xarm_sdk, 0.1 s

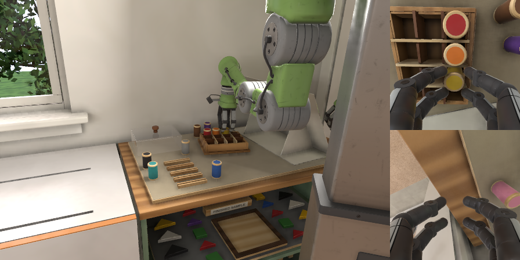R 709 -52 81, 22 20 -96, -27 95 14, 24, tips 18 -20 147, 18 20 147, -18 20 147, -18 -20 147. L 528 412 86, -1 2 -100, 90 43 0, 23, tips 19 20 147, 18 -19 147, -18 -17 147, -18 18 146. Base. Camera -588 233 494, 90 26 -35, 28 -96 1
right.set_servo_cartesian([708.8, -52.5, 81.0, 171.9, 15.1, -166.5])
right.set_gripper_position(158)
right.move_thumb(18.4, -19.8, 146.7)
right.move_index(18.4, 19.7, 146.5)
right.move_middle(-18.4, 19.7, 146.5)
right.move_ring(-18.4, -19.7, 146.5)
left.set_servo_cartesian([527.6, 411.9, 86.4, -179.8, -1.2, 115.3])
left.set_gripper_position(157)
left.move_thumb(18.7, 20.1, 147.0)
left.move_index(18.4, -19.3, 146.8)
left.move_middle(-18.4, -17.4, 146.6)
left.move_ring(-18.4, 18.1, 146.5)
base.move(0.0, 0.0, 0.0)

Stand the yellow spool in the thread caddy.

right.set_servo_cartesian([708.7, -52.7, 81.1, 171.8, 15.1, -166.6])
right.move_thumb(18.4, -20.3, 146.1)
right.move_index(18.4, 20.0, 146.6)
right.move_middle(-18.4, 20.0, 146.6)
right.move_ring(-18.4, -20.0, 146.6)
left.set_servo_cartesian([526.9, 412.2, 99.9, -179.8, -1.2, 115.3])
left.set_gripper_position(171)
left.move_thumb(18.7, 19.4, 147.0)
left.move_index(18.4, -21.2, 146.8)
left.move_middle(-18.4, -22.8, 146.6)
left.move_ring(-18.4, 20.1, 146.4)
base.move(0.2, 0.1, 0.0)
